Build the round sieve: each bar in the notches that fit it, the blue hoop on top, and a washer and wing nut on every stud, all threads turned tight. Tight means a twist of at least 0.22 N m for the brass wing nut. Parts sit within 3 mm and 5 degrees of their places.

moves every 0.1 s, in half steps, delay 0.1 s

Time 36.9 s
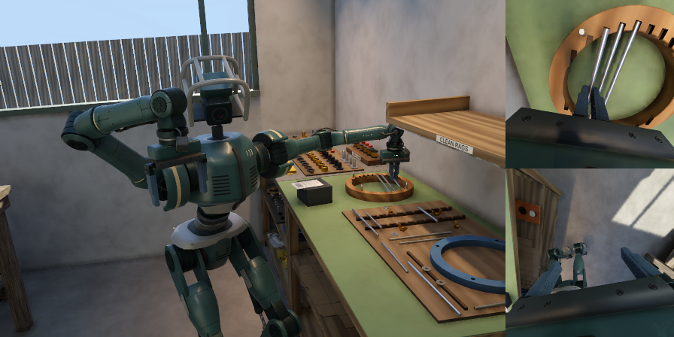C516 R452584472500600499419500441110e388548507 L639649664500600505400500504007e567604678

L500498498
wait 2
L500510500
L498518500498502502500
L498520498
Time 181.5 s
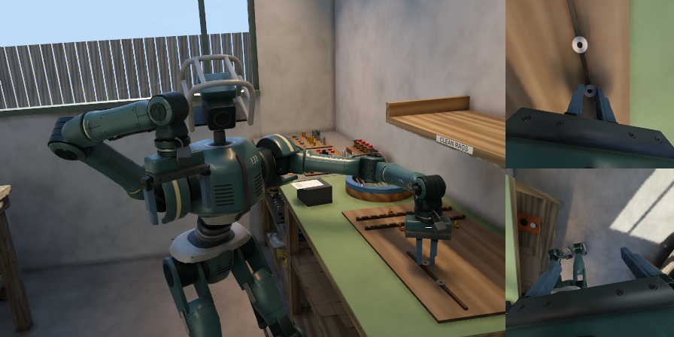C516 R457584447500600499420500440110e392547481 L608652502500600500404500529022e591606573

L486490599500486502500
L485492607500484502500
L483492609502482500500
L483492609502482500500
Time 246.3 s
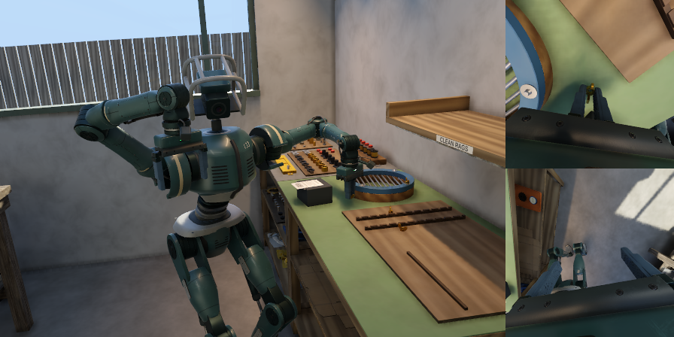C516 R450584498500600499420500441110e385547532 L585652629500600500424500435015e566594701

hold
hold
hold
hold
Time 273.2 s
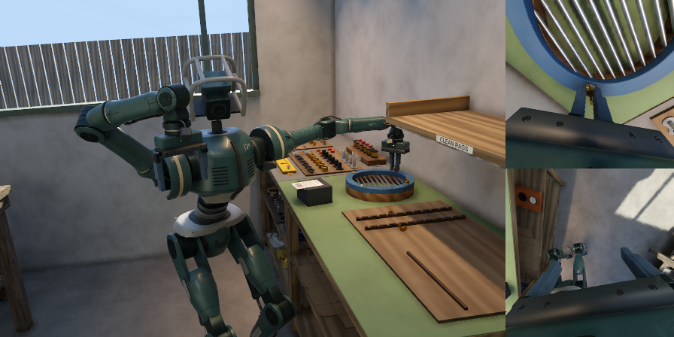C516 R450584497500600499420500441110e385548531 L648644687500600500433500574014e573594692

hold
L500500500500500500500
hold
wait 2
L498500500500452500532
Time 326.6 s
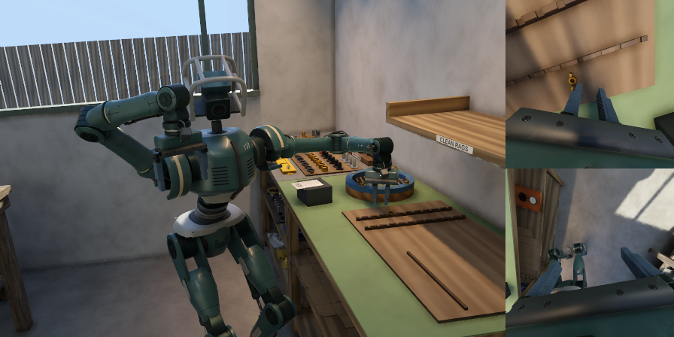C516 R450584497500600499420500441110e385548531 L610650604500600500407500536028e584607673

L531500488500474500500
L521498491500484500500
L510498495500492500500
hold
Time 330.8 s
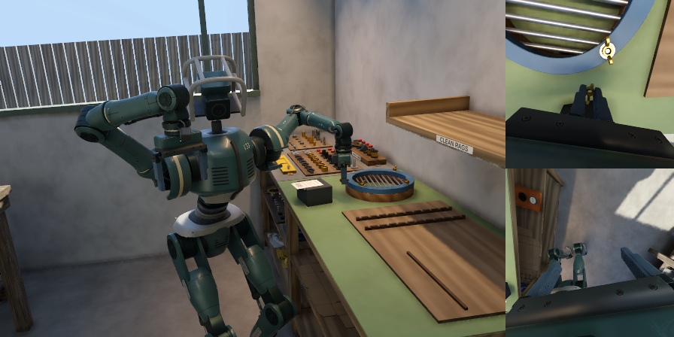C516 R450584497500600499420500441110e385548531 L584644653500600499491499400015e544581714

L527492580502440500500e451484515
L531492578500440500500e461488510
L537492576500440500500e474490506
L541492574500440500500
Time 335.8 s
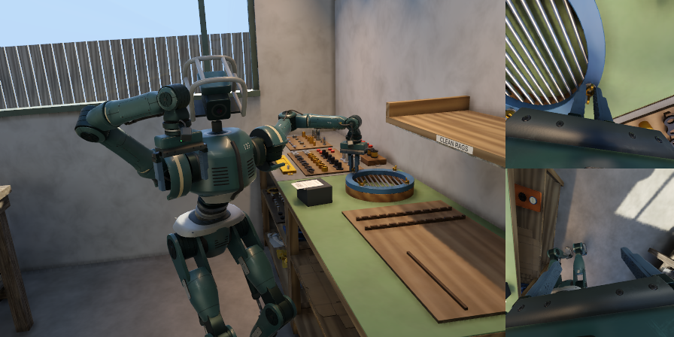C516 R450584497500600499420500441110e385548532 L603644690500600500419500558015e534588720

hold
hold
hold
L500500500
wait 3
L500498500500492500531
L498498500500454500500
L498496500500410500500
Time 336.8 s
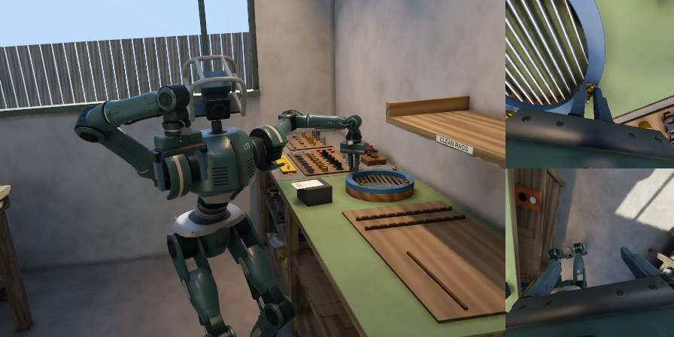C516 R450584497500600499420500441110e385548531 L603644690500600500418500557018e534588719

L500498500498388500500e500490498
L500498500498382500500
L500500500498382500500e500492498
L500500500500382500500
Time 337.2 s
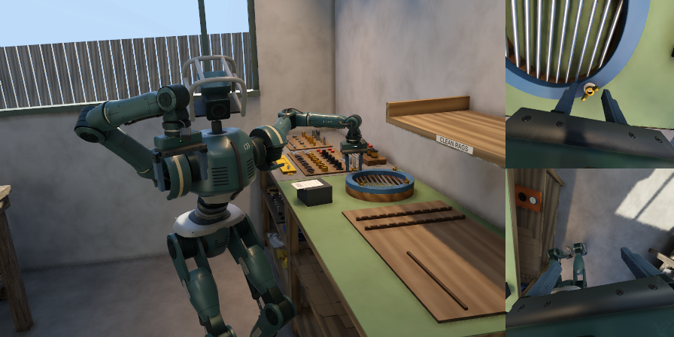C516 R450584497500600499419500441110e385548531 L603644690500600500401500489046e534586719

L500502500500382500500
L500502500500384500500e500488498
L500500500498384500500
L500500498498382500500
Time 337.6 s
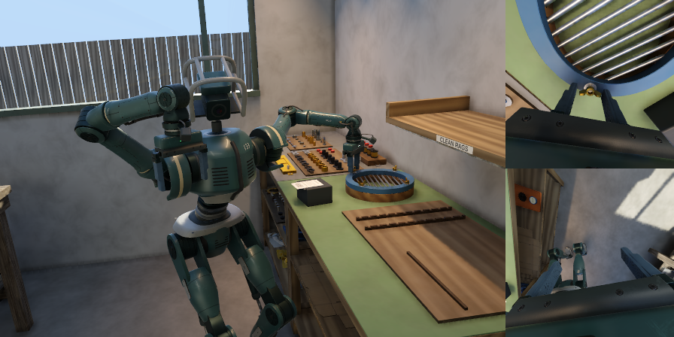C516 R450584497500600499420500441110e385548532 L603644690500600501442500419046e534583718

L500500500500382500500e498484496
L500500498500392500460
L500500500500430500460
L500500500500472500460
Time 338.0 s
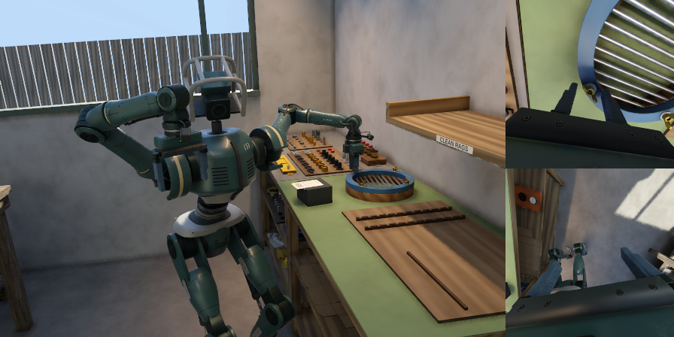C516 R450584497500600499419500441110e385548531 L603644690500600500519500402044e534580717

L500500500500496500466
L500500500500508500500
L500500500500548500500
L500500500500590500500e498518506
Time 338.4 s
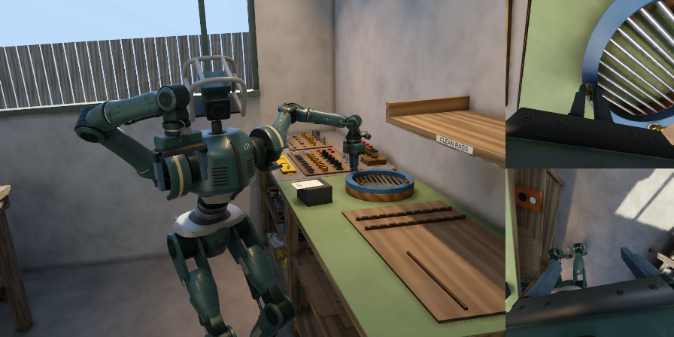C516 R450584497500600499420500441110e385548532 L603644690500600500530500405015e534579717

L500500500502612500500
L500500500502616500500
L500500500500618500500e500516504
L500500500500616500500
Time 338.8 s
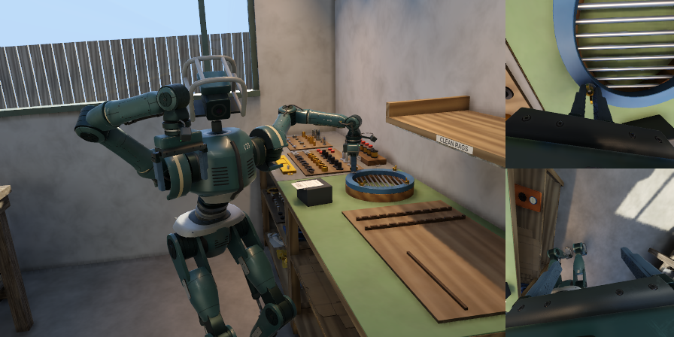C516 R450584497500600499420500441110e385548531 L603644690500600501460500408014e534582718

L500500500502618500500e500518504
L500500500502618500500
L500500500500618500500
L500500500500618500500e498516504
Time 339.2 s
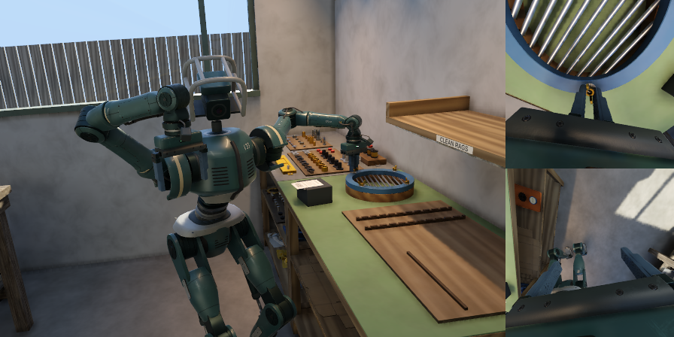C516 R450584497500600499420500441110e385548531 L603644690500600500405500468014e534585719

L500500500502618500500
L500500500502618500500
L500500500502618500500e500512502
L500500500502610500500
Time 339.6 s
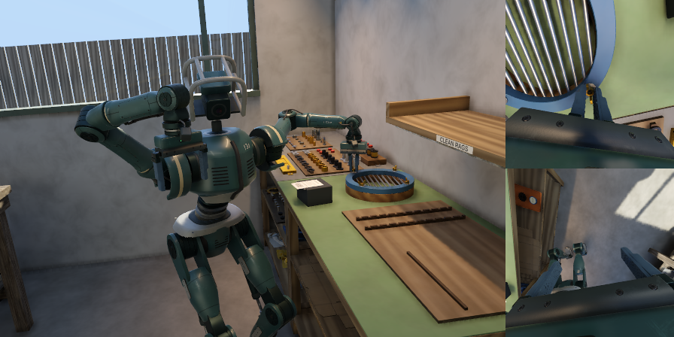C516 R450584497500600499420500441110e385548531 L603644690500600500413500549014e534587719

L500500500500570500500
L500500500500528500500
hold
hold
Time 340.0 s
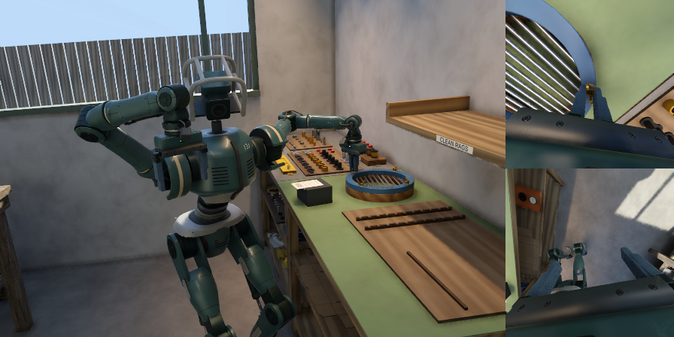C516 R450584497500600499420500441110e385548531 L603644690500600500449500586014e534589720

L500500500500454500532
L500500500500408500500e498496500
L500500500500384500500
L500500500498384500500
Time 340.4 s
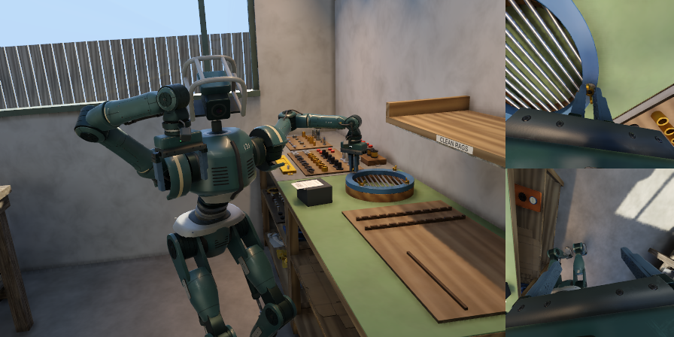C516 R450584497500600499420500441110e385548531 L603644690500600500425500566014e534588719

L500500500498382500500e500488498
L500500500498382500500
L500500500500382500500e500490498
L500500502500382500500
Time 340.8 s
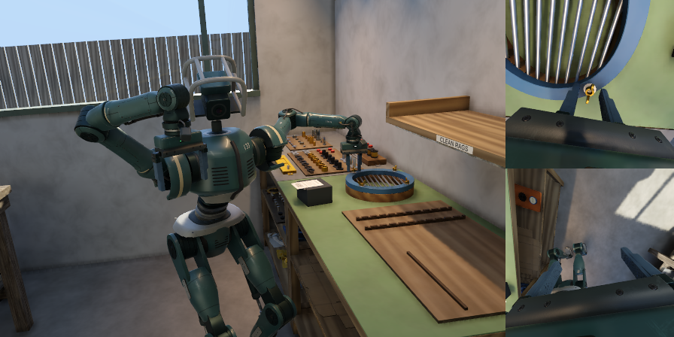C516 R450584497500600499420500441110e385548531 L603644690500600500401500490041e534586719

L498500500498382500500
L498500500498382500500e498488498
L500500500500382500500
L502502500500384500500
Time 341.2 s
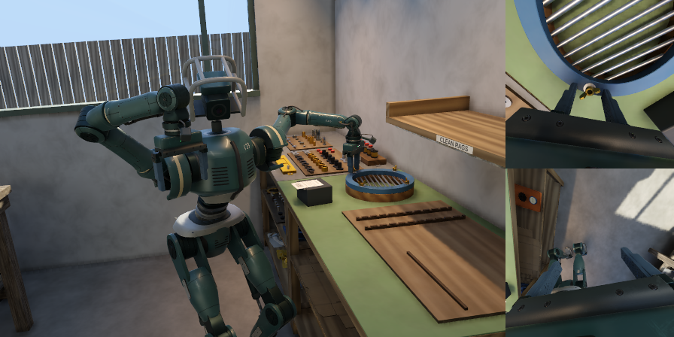C516 R450584497500600499420500441110e385548531 L603644690500600500441500419046e534583718

L500500500500382500500e500486496
L500500500498390500460
L500500500500428500460
L500500500500472500460
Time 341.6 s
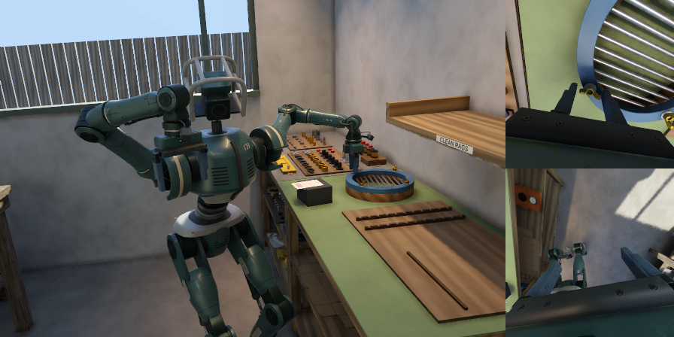C516 R450584497500600499419500441110e385548531 L603644690500600500519500402043e534580718

L500500500500496500464
L500500500500508500500
L500500500500548500500
L500500500500590500500e498516506
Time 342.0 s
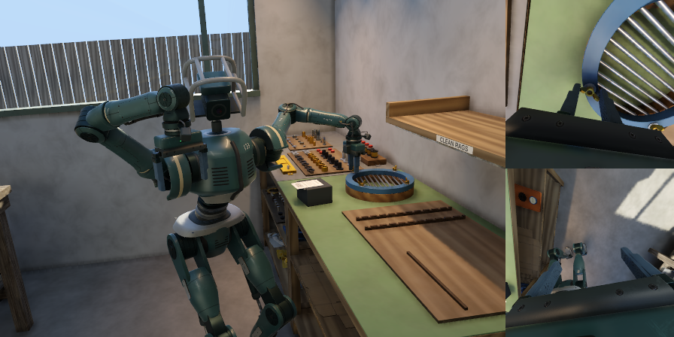C516 R450584497500600499420500441110e385548532 L603644690500600500529500404035e534579717

L500500500502612500500
L500500500502616500500e498520506
L500500500500616500500
L500500500500618500500
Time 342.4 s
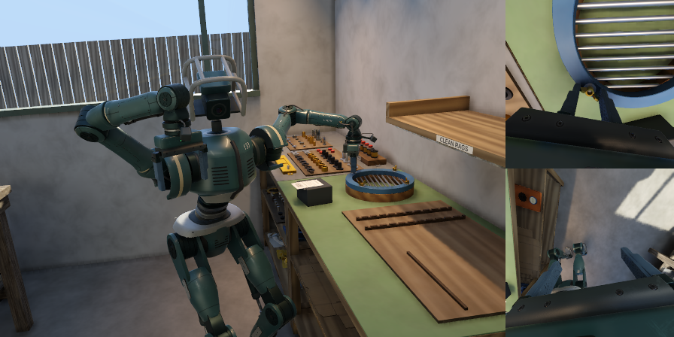C516 R450584497500600499420500441110e385548531 L603644690500600500460500408035e534582718

L500500500502618500500e498514504
L500500500502618500500
L500500500500618500500
L500500500500618500500e500514502
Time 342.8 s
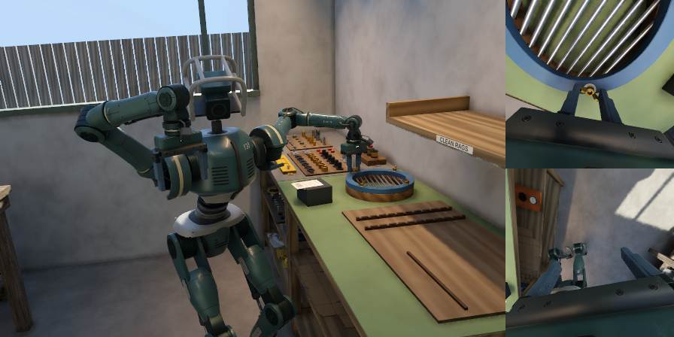C516 R450584497500600499420500441110e385548531 L603644690500600501405500468035e534585719

L500500500500618500500
L500500500500618500500
L500500500500616500500e500512502
L500500500502608500500
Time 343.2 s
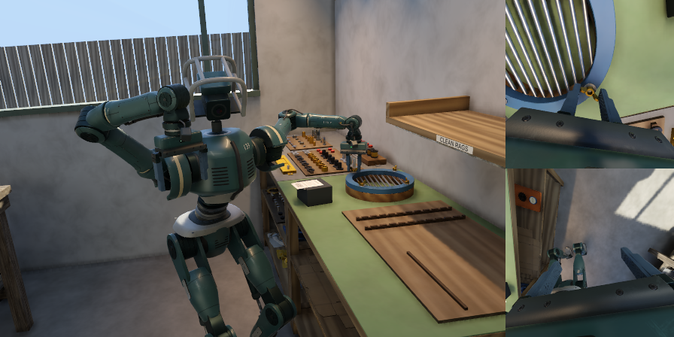C516 R450584497500600499420500441110e385548531 L603644690500600500413500550035e534587719

L500500500502572500500
hold
hold
L498500500500500500500
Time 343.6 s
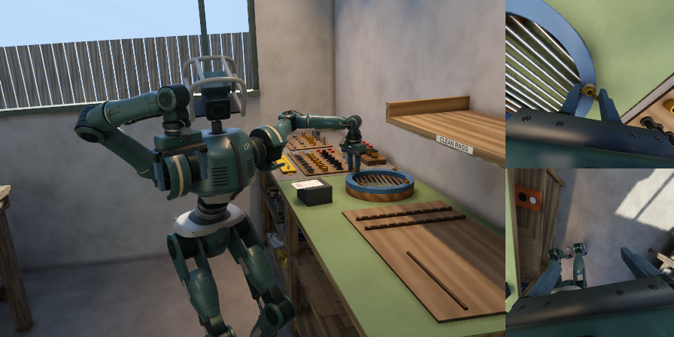C516 R450584497500600499420500441110e385548532 L603644690500600500450500586034e534589719

hold
L500500500500492500512
L500498502500454500500e502502500
L500500502500414500500
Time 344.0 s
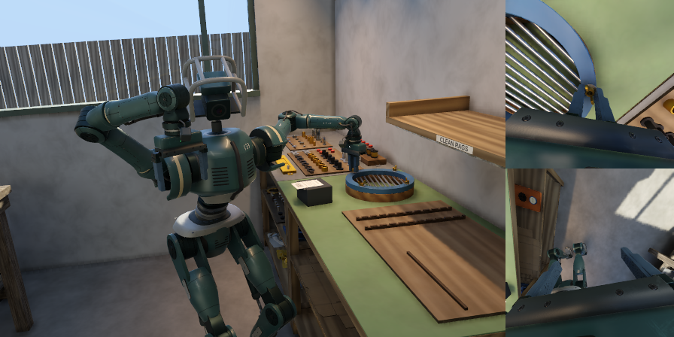C516 R450584497500600499420500441110e385548532 L603644690500600500448500585024e534589719

L500500500500390500500
L500500500498386500500e500490498
L500500500498384500500
L500500500498384500500e500490498
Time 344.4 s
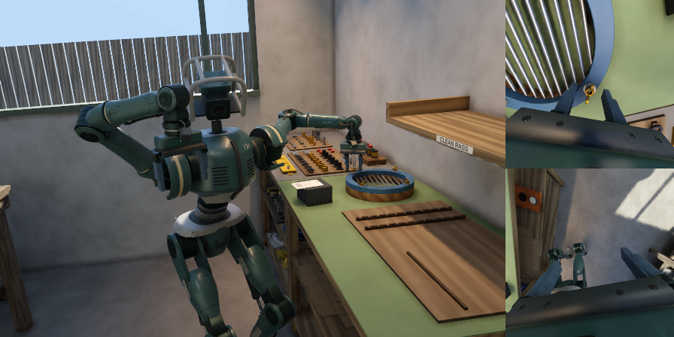C516 R450584497500600499419500441110e385548531 L603644690500600501405500533046e534587719

L500500500500386500500
L500500500500384500500e500490498
L500500500500384500500
L500500500498386498500
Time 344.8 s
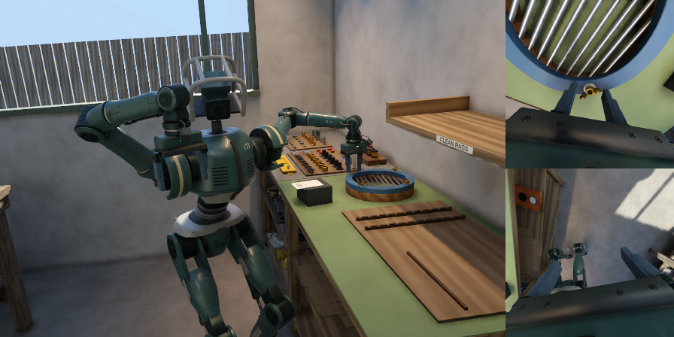C516 R450584497500600499420500441110e385548531 L603644690500600500412500453046e534585719

L500500500498386498500e498488498
L500500500500386500500
L500500500500384500500
L500500500498386500500e500486496
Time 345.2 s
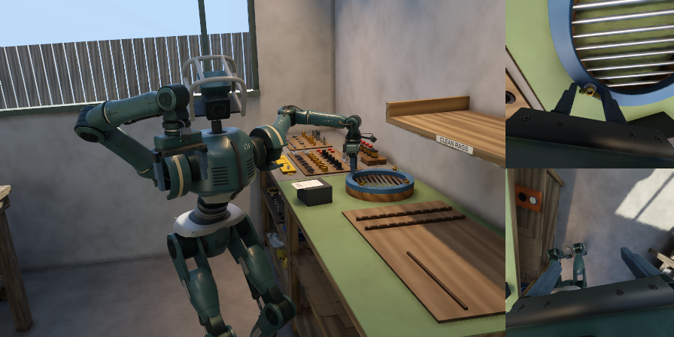C516 R450584497500600499420500441110e385548531 L603644690500600500474500403046e534582718

L500500498498386500500
L500500500498384500500e500486496
L500500500500384500500
L500500500500394500460
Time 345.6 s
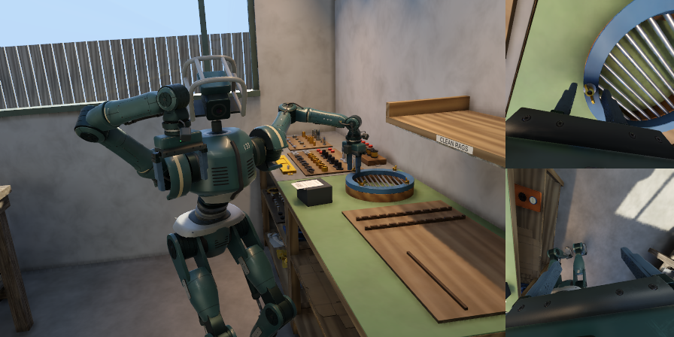C516 R450584497500600499420500441110e385548531 L603644690500600500553500415046e534578717

L500500500500432500460e498492498
L500500500500472500460
L500500500500496500466
L500500500500508500500
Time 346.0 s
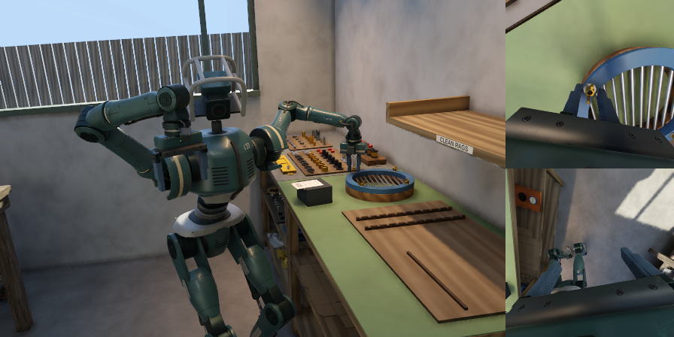C516 R450584497500600499420500441110e385548531 L603644690500600500588500452025e534576716

L500500500500548500500
L500500500500590500500
L500500500500612500500e500520506
L500500500502618500500
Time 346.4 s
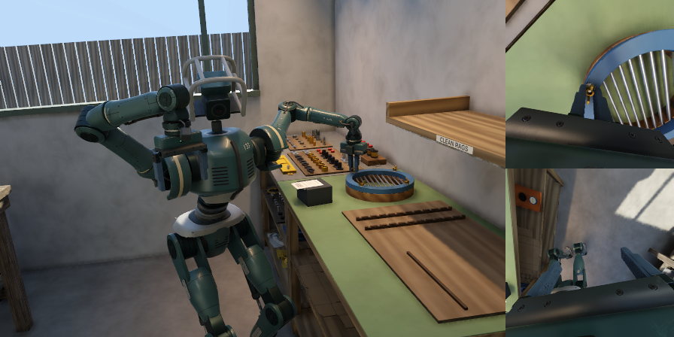C516 R450584497500600499420500441110e385548531 L603644690500600500568500427015e534577717

L500500500502618500500e500522506
L500500500502618500500
L500500500502618500500
L500500500502618500500e500516504
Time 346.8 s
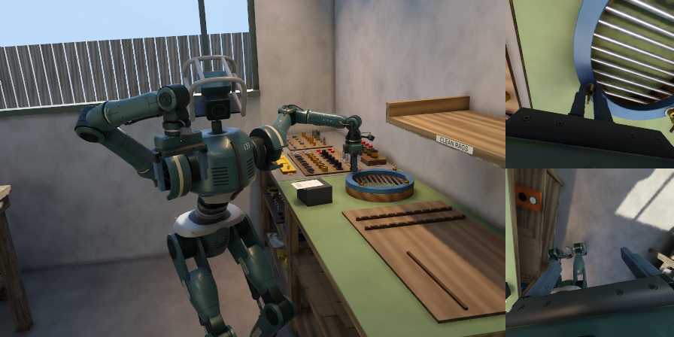C516 R450584497500600499420500441110e385548531 L603644690500600500492500400015e534582718

L500500500502618500500
L500500500502616500500
L500500500502618500500e500518504
L500500500502620500500
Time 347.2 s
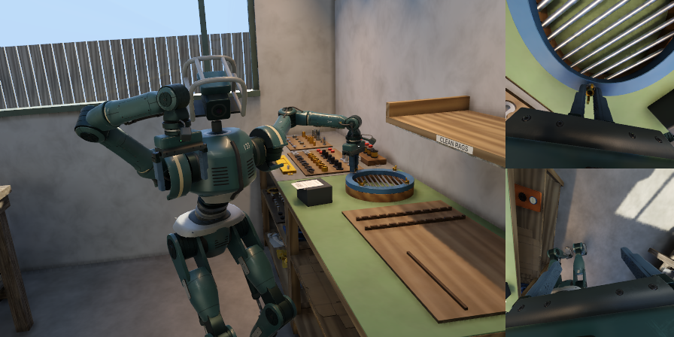C516 R450584497500600499420500441110e385548531 L603644690500600500421500438015e534584719

L500500500500618500500
L500500500502610500500
L500500500502570500500e500510502
L500500500500530500500
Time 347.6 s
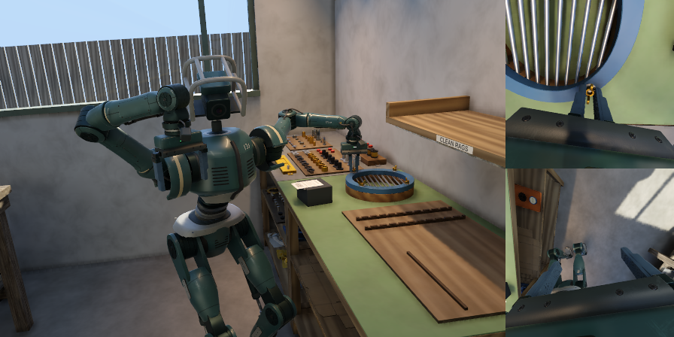C516 R450584497500600499420500441110e385548531 L603644690500600500401500516015e534587719

hold
hold
L500500500500460500531
L500500500500420500500
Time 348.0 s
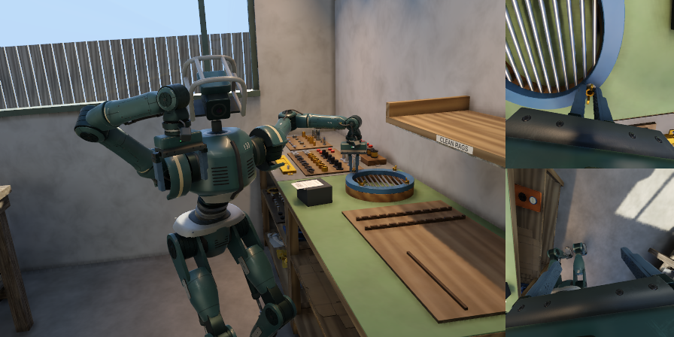C516 R450584497500600499420500441110e385548531 L603644690500600500404500529015e534588719

L500500500498400500500e498488498
L500500500498398500500
L500500500500398500500e500490498
L500500500500400500500
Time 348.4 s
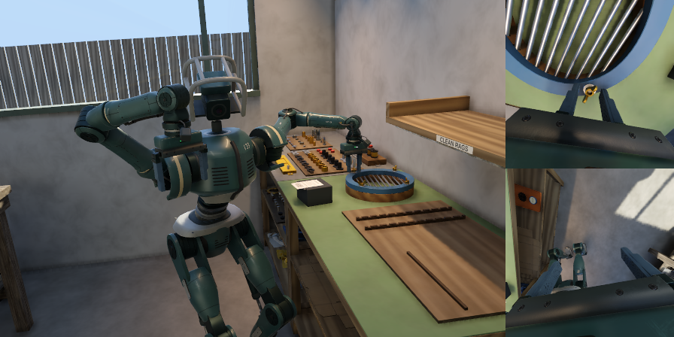C516 R450584497500600499419500441110e385548531 L603644690500600500406500467042e534585719

L500500500500398498500e496494500
L500500500500398498500
L500500500498400500500
L500500500498400500500
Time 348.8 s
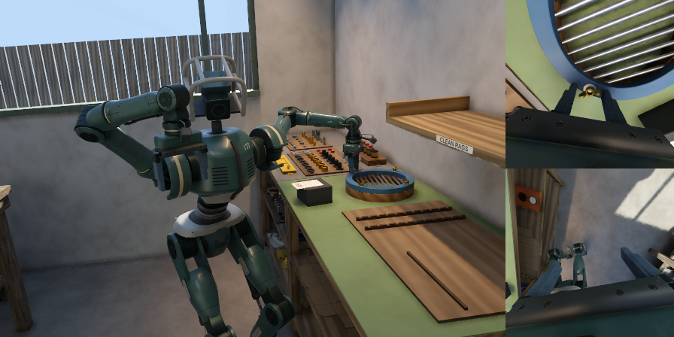C516 R450584497500600499420500441110e385548531 L603644690501600501451501413046e534583719

L500500500498400500500e498490498
L498500500500398500500
L500500500500400500500
L500500500500406500460e502486496
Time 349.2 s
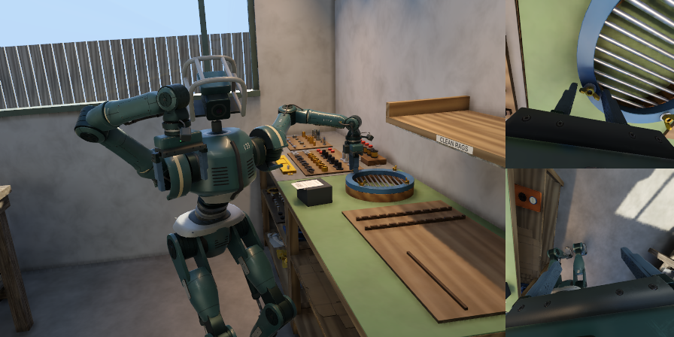C516 R450584497500600499420500441110e385548531 L603644690500600500520500402046e534580718

L500500500498438500460
L500500500498476500460
hold
L500500500502508500500
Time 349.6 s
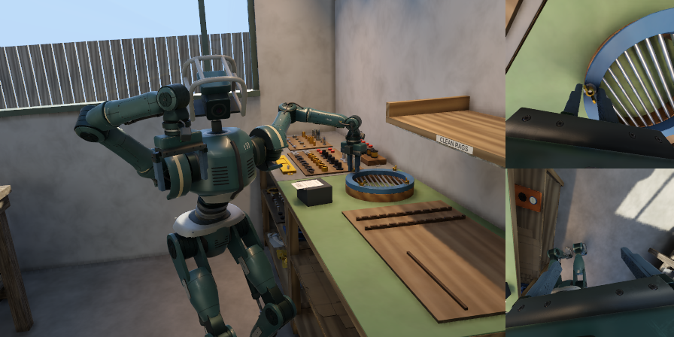C516 R450584497500600499420500441110e385548531 L603644690500600500561500421024e534579717

L500500500502548500500
L500500500500590500500
L500500500500614500500e498520506
L500500500502618500500
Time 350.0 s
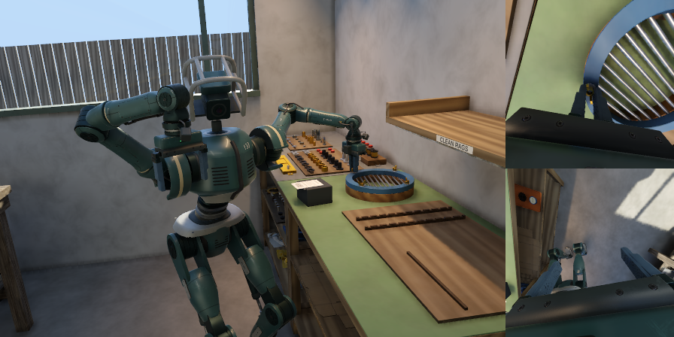C516 R450584497500600499420500441110e385548531 L603644690500600500534500406014e534579717

L500500500502618500500e502520504
L500500500502616500500
L500500500502618500500
L500500500502618500500e500518504
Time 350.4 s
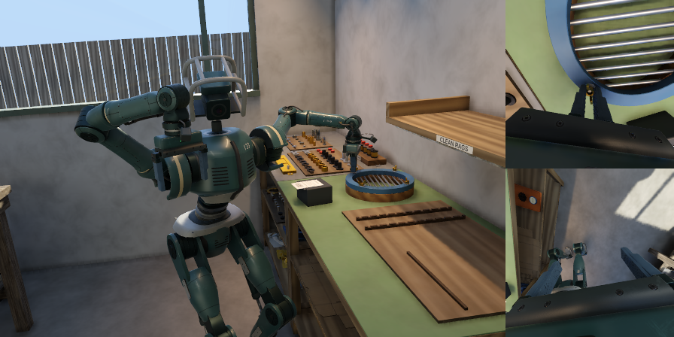C516 R450584497500600499420500441110e385548531 L603644690500600500453500412014e534583718

L500500500502618500500
L500500500500616500500
L500500500500616500500e500512502
L500500500502618500500
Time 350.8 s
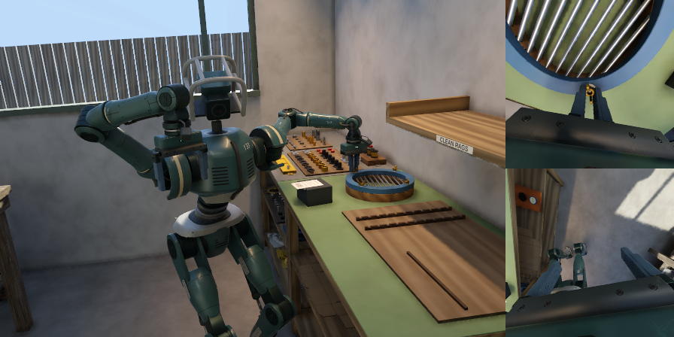C516 R450584497500600499420500441110e385548531 L603644690500600500403500476014e534586719

L500500500502618500500
L500500500502610500500e500512502
L500500500500570500500
L500500500500528500500
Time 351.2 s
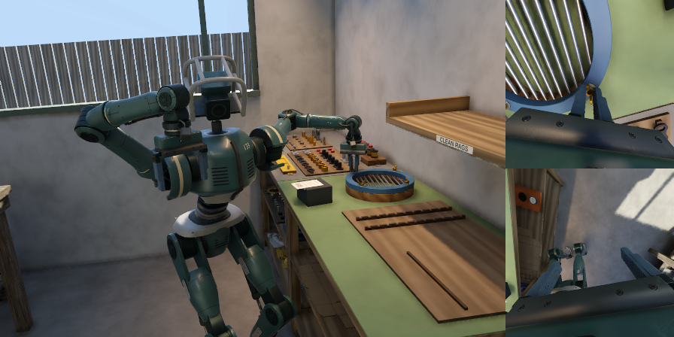C516 R450584497500600499420500441110e385548532 L603645690500600500416500554014e534588719

L500500500500506500500
hold
hold
L500500500500454500532
